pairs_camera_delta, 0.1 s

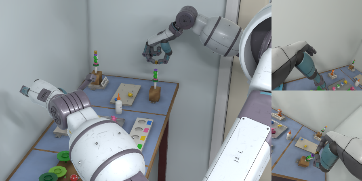R 91 -120 2000, -2 89 46, -93 -19 32, 1, tips 24 42 133, 27 71 135, 9 55 79. L -242 29 1343, 5 22 97, 90 42 -14, 119, tips 21 13 152, 30 -130 154, 6 -130 154. Base. Camera 1762, 2 -89 -45

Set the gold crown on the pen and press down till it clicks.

R: position x=+0 y=+5 z=+0 grip=-1 thumb thumb_x=+1 thumb_y=+8 thumb_z=-3 index index_x=+2 index_y=-9 index_z=-4 middle middle_x=+0 middle_y=+0 middle_z=+0 | L: position x=+0 y=+0 z=+0
